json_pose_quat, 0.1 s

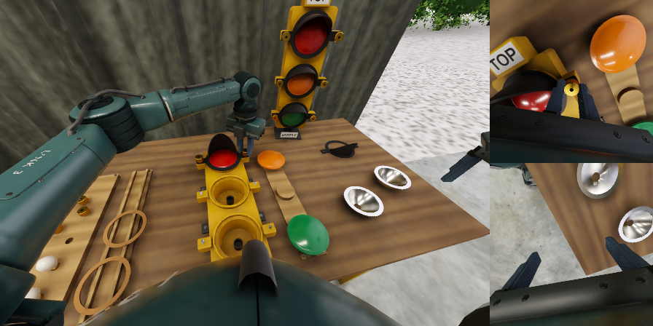R 321 -448 1026, 0 0 -100, 100 5 0, 110. L 547 26 947, -1 1 -100, -43 -90 0, 23. Base. Head 3 44. Camera 111 4 1307, 72 4 -69, 5 -100 0
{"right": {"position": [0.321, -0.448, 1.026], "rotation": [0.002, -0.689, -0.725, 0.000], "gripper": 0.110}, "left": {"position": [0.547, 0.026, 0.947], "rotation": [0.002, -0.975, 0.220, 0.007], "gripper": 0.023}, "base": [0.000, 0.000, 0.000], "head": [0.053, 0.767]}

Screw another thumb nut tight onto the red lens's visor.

{"left": {"position": [0.549, 0.026, 0.948], "rotation": [-0.002, -0.950, 0.312, 0.005], "gripper": 0.000}, "head": [0.053, 0.765]}
